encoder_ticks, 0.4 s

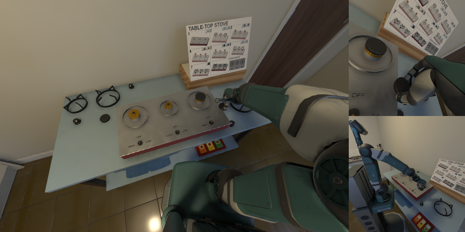R joints 5 -10 140 13 -1, 446 -17 138, 0 -1 -100, 100 -7 0, 24, tips 15 20 124, 15 73 125, 6 45 63. Torso joints 479. Base. Camera 9 183 658, 54 8 -84, 14 -99 0
2101,1929,3641,2199,2038,24,15,20,124,15,73,125,6,45,63,479,0,0,2048

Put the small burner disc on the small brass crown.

1916,1907,3611,2252,2050,9,15,31,122,16,62,123,6,45,62,479,0,0,2048
